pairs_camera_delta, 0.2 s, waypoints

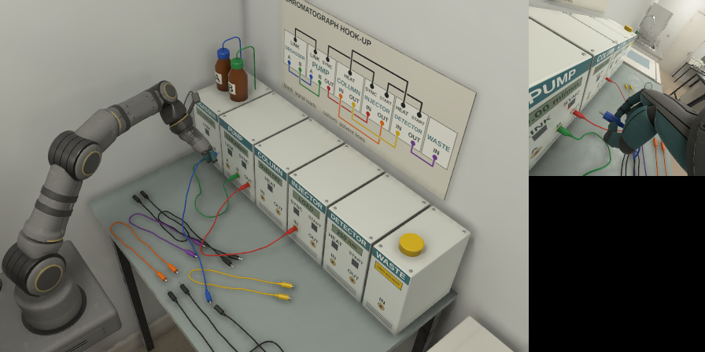R -146 -46 1487, 24 54 81, 57 59 -57, 2, tips 16 28 90, 15 48 91, 5 38 53. Base. Camera 1163, -1 -73 -68

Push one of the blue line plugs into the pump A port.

position x=-15 y=+23 z=+71 rotation rx=-2.6 ry=-1.8 rz=-2.4 grip=-2 thumb thumb_x=+0 thumb_y=+6 thumb_z=-3 index index_x=+1 index_y=-5 index_z=-3 middle middle_x=+0 middle_y=+0 middle_z=+0 | base forward=+1 left=+0 turn_left=+0.0
